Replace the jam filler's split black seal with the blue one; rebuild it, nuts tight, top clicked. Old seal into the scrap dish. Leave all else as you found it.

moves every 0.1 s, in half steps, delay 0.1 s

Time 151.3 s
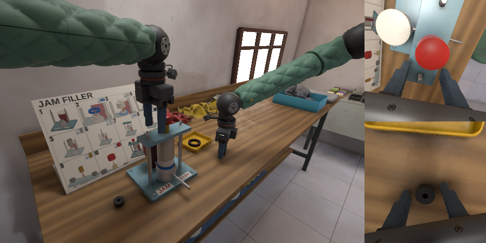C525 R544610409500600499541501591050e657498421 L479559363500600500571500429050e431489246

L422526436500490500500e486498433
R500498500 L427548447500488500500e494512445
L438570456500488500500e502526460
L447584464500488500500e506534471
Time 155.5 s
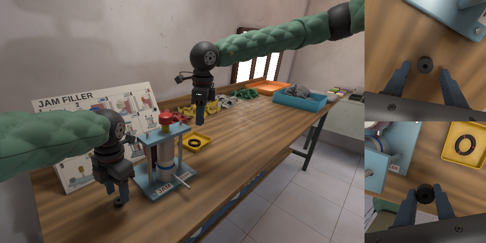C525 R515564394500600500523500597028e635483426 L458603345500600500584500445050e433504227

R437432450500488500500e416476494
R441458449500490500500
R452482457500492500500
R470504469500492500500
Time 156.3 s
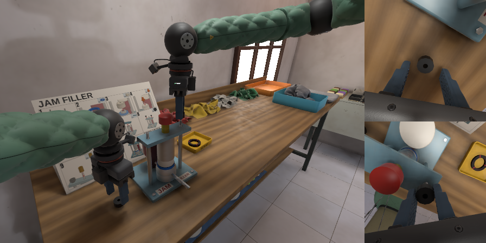C525 R500557383500600500512500599028e619480424 L458603344500600500584500445050e433504227

hold
hold
hold
R504498501
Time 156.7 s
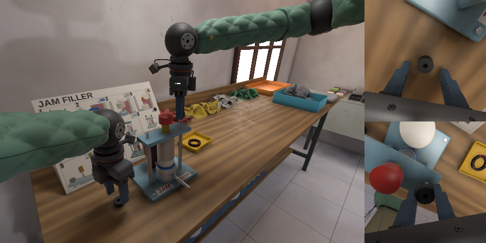C525 R500557383500600500512500599028e618480424 L457603344500600500584500445050e433504227

hold
R506498501
R504498501
hold
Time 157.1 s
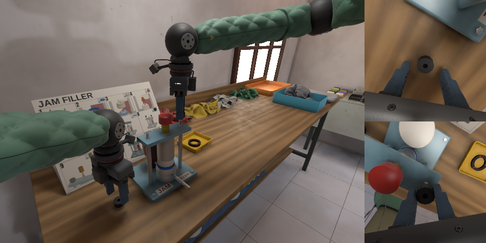C525 R500557383500600500512500599028e619480424 L458603344500600500584500445050e433504227

hold
R502500498
R502504498
R504506501
R506504503
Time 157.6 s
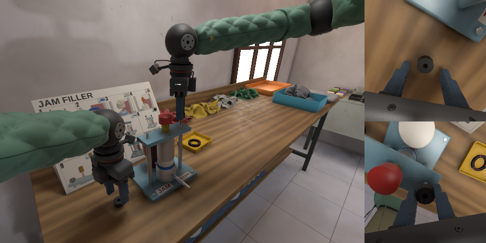C525 R500558383500600500512500599028e619481424 L458603344500600500584500445050e433504227

R504502503
R500500502
R498502500
R498502498
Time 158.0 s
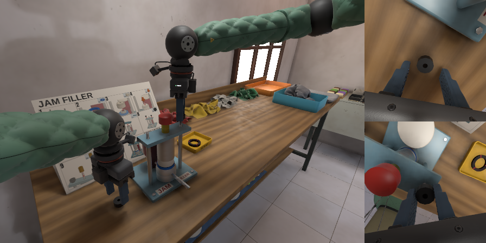C525 R500559384500600499512501599028e618481424 L458603344500600500584500445050e433504227

R499502496
R501502494
R505502495
R507502497
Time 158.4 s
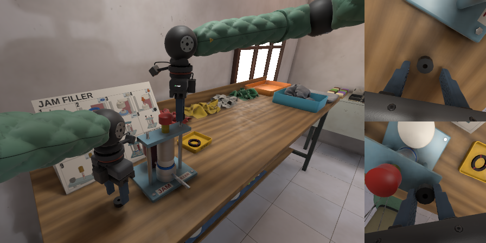C525 R500559383501600500512500599028e618481423 L458603345500600500584500445050e433504228

R506502501
R502502500
R500506500
R500508500
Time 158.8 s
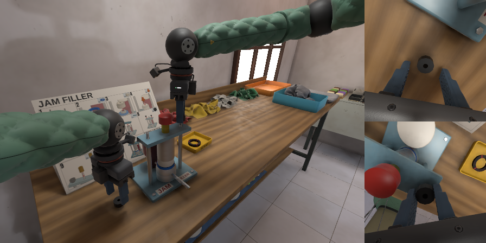C525 R500560383500600499512501599028e618482423 L458603344500600500584500445050e433504227

R502510500
R502508500
R502506500
hold
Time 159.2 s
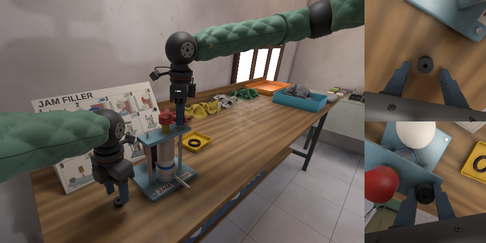C525 R500563383500600499512501599028e618483423 L458603344500600500584500445050e433504227

hold
hold
R502500500502546500500
R502500500502594500500
